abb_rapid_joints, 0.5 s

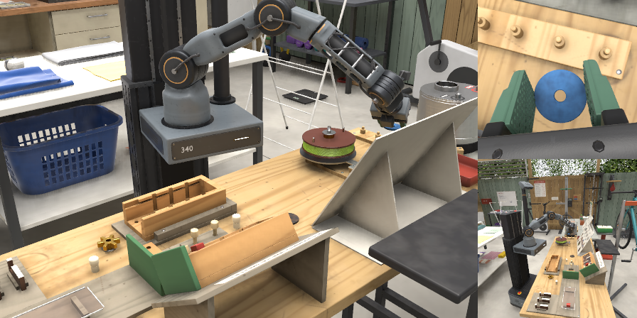R joints -45 54 73 54 59 66, 386 505 104, -41 58 -71, 80 59 2, 47. Torso joints 499. Base. Camera 1476 -488 630, -83 38 -41, 43 90 -2
MoveAbsJ [-44.5,54.0,72.7,54.5,59.2,65.5], vmax, fine, tool0;
g_MoveTo 47.3;
Set_torso [499.3];
Set_base [0.0,0.0,0.0];

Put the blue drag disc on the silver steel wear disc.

MoveAbsJ [-36.9,37.6,95.0,47.2,69.5,48.7], vmax, fine, tool0;
g_MoveTo 37.3;
Set_base [0.1,0.0,0.0];
